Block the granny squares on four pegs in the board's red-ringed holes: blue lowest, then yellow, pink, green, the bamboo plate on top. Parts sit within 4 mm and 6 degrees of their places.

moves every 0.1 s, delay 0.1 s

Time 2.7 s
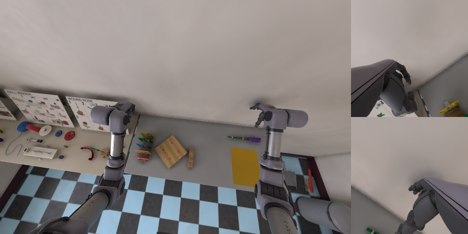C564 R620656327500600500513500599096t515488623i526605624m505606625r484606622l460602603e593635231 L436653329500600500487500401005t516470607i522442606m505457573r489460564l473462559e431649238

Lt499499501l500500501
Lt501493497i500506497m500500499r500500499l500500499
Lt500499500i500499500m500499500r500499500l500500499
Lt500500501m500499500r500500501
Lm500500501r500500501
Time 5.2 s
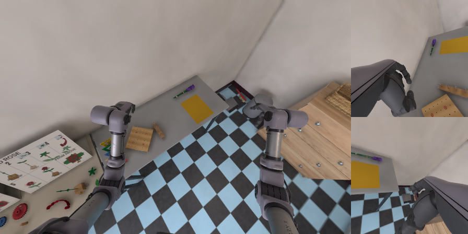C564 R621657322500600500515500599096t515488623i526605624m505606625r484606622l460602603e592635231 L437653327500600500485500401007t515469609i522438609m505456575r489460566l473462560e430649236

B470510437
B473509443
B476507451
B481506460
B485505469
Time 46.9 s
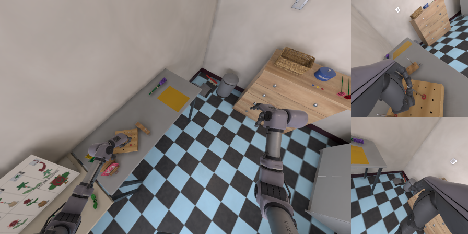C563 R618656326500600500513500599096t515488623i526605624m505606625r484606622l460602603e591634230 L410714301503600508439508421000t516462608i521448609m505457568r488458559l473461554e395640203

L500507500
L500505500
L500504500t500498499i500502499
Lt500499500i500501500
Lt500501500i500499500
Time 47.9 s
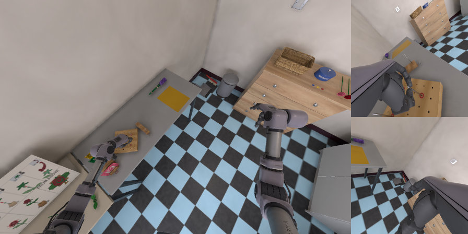C563 R618656326500600500513500599096t515488623i526605624m505606625r484606622l460602603e591634230 L410717301503600508439508421000t515464609i521446609m505457568r488458559l473461554e397641204

Lm500500504r500501504l500501503
Lt500502500m500500505r500501505l500501504
Lm500500504r500501504
Ll500500502
L500499500l500500501
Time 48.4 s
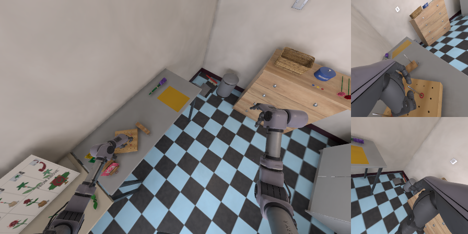C563 R618656326500600500513500599096t515488623i526605624m505606625r484606622l460602603e591634230 L410717301503600508439508421006t516469609i522439609m505457573r489460564l473462558e397641204

L500490500m500500501r500500501
L502482502
L509480509
L518485518499500499500
L527492527
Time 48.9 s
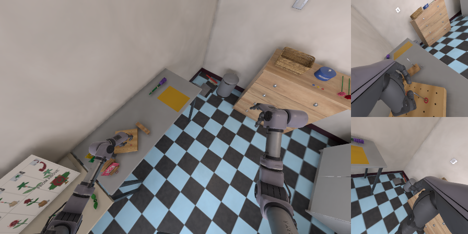C563 R618656326500600500513500599096t515488623i526605624m505606625r484606622l460602603e591634230 L413710303503600508440508421006t515469609i522439609m505457574r489460566l473462559e396640203

L533497532499500499500
L536499535498500499500
L535500535498500499500
L534500534499500499500
L530501529
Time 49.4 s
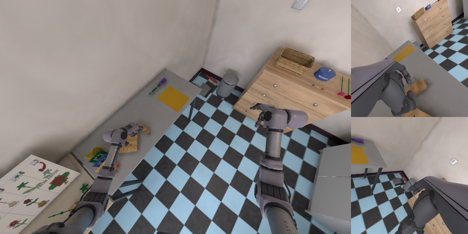C563 R618656326500600500513500599096t515488623i526605624m505606625r484606622l460602603e591634230 L430709320505600505440507421006t515469609i522439609m505457574r489460566l473462559e414648219

L523504522
L514509513499500500500
L507513506
L502512502
L500508500
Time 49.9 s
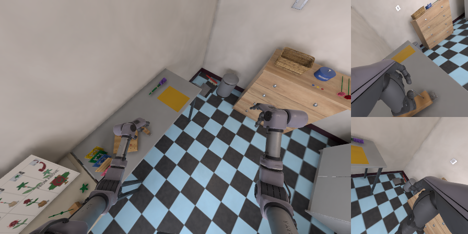C563 R618656326500600500513500599096t515488623i526605624m505606625r484606622l460602603e591634230 L439713329506600503440506421006t515469609i522439609m505457574r489460566l473462559e426649231

hold
L500500500
hold
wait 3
L499503500
L499506500
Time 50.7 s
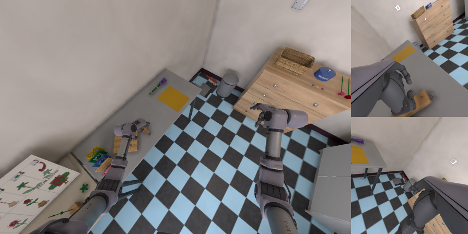C563 R618656326500600500513500599096t515488623i526605624m505606625r484606622l460602603e591634230 L439714329506600504440506421006t515469609i522439609m505457574r489460566l473462559e426649231

L500506500
L500505500
hold
hold
Lt500498499i500501500
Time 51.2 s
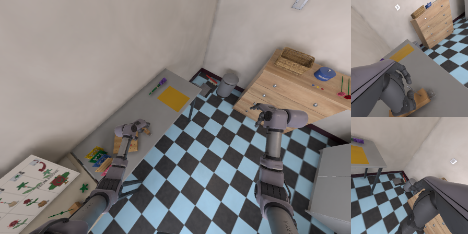C563 R618656326500600500513500599096t515488623i526605624m505606625r484606622l460602603e591634230 L439717329506600504440506421006t515469609i522439609m505457574r489460566l473462559e427649232

Lt500495499i500505500
Lt500495500
Li500505500
Lt500498500i500505500
Lt500497500i500505500
Lt500497500i500505500
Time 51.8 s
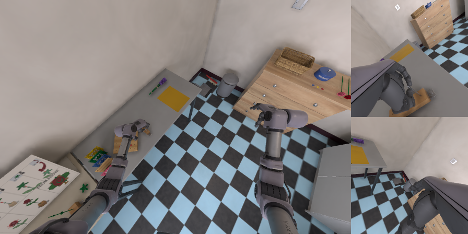C563 R618656326500600500513500599096t515488623i526605624m505606625r484606622l460602603e591634230 L439717329506600504440506421000t516464608i522445609m505457574r489460566l473462559e427649232

Lt500499500i500502500
Lt501499499i500502499m500500499r500500499
Lt501498498i500502498m500500497r500500497l500500498
Lt501496498i500503498
Lm500500497r500500497l500500497
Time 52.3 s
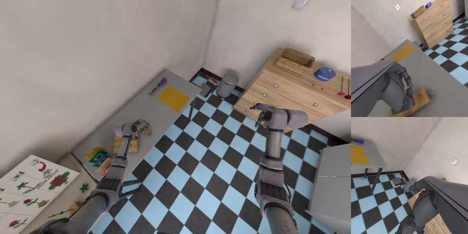C563 R618656326500600500513500599096t515488623i526605624m505606625r484606622l460602603e591634230 L439717329506600504440506421000t516463608i521448610m505457573r489460565l473462559e427649232

L500499500t500497499m500500497r500500497
L500496500m500500497l500500498
L500494500m500500497r500499498l500499498
L500492500
L500493500
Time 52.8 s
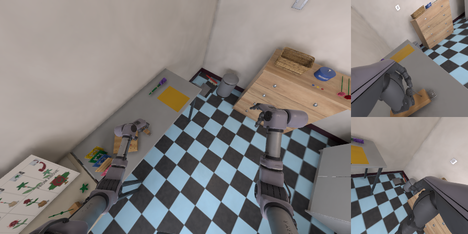C563 R618656326500600500513500599096t515488623i526605624m505606625r484606622l460602603e591634230 L439715329506600504440506421000t515462608i521448609m505457568r489460561l473462555e426649231

L500495500
hold
hold
hold
L500490500
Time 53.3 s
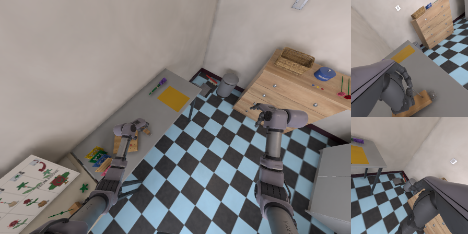C563 R618656326500600500513500599096t515488623i526605624m505606625r484606622l460602603e591634230 L439713329506600504440506421000t515462608i521448609m505457567r488459560l473461554e426649231

L500478500
L496469498
L489468493
L474475484
L462487475500500499500
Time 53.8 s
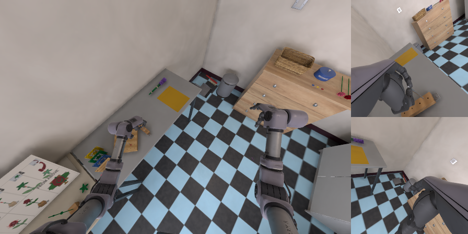C563 R618656326500600500513500599096t515488623i526605624m505606625r484606622l460602603e591634230 L437702327505600504440506421000t515462608i521448609m505457567r488459560l473461554e422649227

L455495470
L453497470
L454498471
L453498470
L453498469
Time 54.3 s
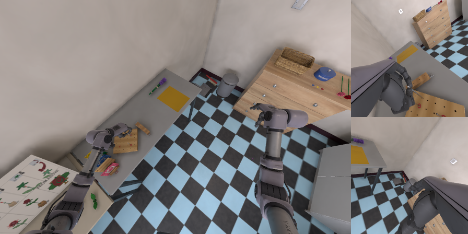C563 R618656326500600500513500599096t515488623i526605624m505606625r484606622l460602603e591634230 L412697311506600504440507421000t515462608i521448609m505457567r488459560l473461554e394640213

L455499471
L461501476
L468505480501500500500
L483511489
L494516495
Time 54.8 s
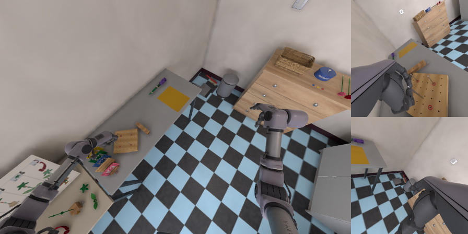C563 R618656326500600500513500599096t515488623i526605624m505606625r484606622l460602603e591634230 L392698298506600505440508421000t515462608i521448609m505457567r488459560l473461554e371619204

L500511499
L500504500499500500500
hold
hold
hold
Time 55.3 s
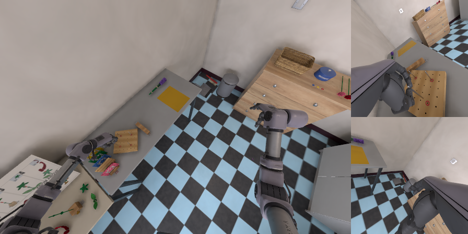C563 R618656326500600500513500599096t515488623i526605624m505606625r484606622l460602603e591634230 L391702298506600504440507421000t515462608i521448609m505457567r488459560l473461554e373621204

L498507500
L496514500501500499500
L497516500
L498514500
L499512500
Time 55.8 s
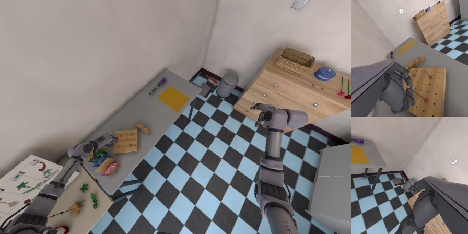C563 R618656326500600500513500599096t515488623i526605624m505606625r484606622l460602603e591634230 L390707298507600505440509421000t515462608i521448609m505457567r488459560l473461554e375624205

L500510500
hold
L500502500
hold
hold
hold
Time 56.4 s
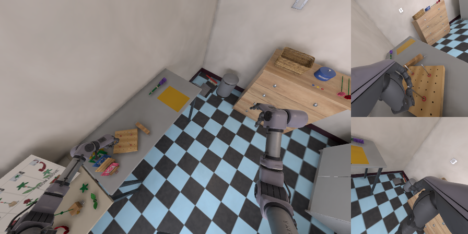C563 R618656326500600500513500599096t515488623i526605624m505606625r484606622l460602603e591634230 L390711298507600505440509421000t515462608i521448609m505457567r488459560l473461554e378627206

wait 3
L499501500
L499502500
L500503500
L501503500
L500503500
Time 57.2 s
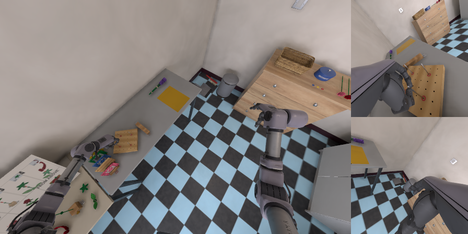C563 R618656326500600500513500599096t515488623i526605624m505606625r484606622l460602603e591634230 L390712298507600505440509421000t515462608i521448609m505457567r488459560l473461554e379628206

L500502500
L500501500
hold
hold
L500504500
L501507500
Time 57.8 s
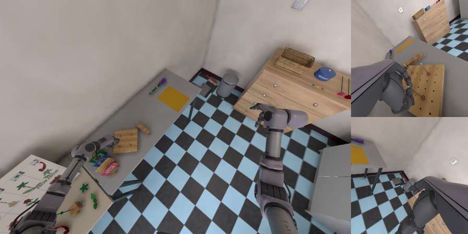C563 R618656326500600500513500599096t515488623i526605624m505606625r484606622l460602603e591634230 L390713298507600505440508421000t515462608i521448609m505457567r488459560l473461554e379628207

L501508500
L500508500
L500506500
L500504500
Lt501499500i500501500
